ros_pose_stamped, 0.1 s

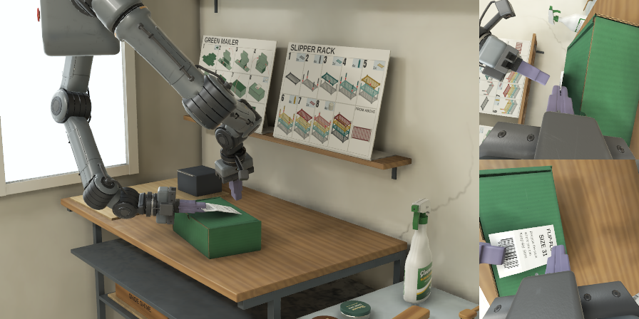R 403 49 141, 14 39 -91, 95 22 24, 0. L 302 45 110, 99 -15 -8, -8 1 -100, 0. Base. Camera -11 -1869 695, 21 95 -23, 98 -22 0
right_pose: {position: {x: 0.4028, y: 0.0488, z: 0.1406}, orientation: {x: -0.591, y: -0.779, z: -0.202, w: 0.062}}
right_gripper: {position: 0.0000}
left_pose: {position: {x: 0.3024, y: 0.0449, z: 0.1101}, orientation: {x: -0.481, y: 0.556, z: -0.514, w: 0.441}}
left_gripper: {position: 0.0002}
base: {forward: 0.0000, left: 0.0000, turn_left: 0.000}

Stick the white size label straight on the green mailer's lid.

right_pose: {position: {x: 0.4016, y: 0.0642, z: 0.1211}, orientation: {x: -0.589, y: -0.780, z: -0.201, w: 0.062}}
right_gripper: {position: 0.0003}
left_pose: {position: {x: 0.2990, y: 0.0438, z: 0.0987}, orientation: {x: -0.482, y: 0.557, z: -0.513, w: 0.441}}
left_gripper: {position: 0.0000}
base: {forward: 0.0000, left: 0.0001, turn_left: 0.000}
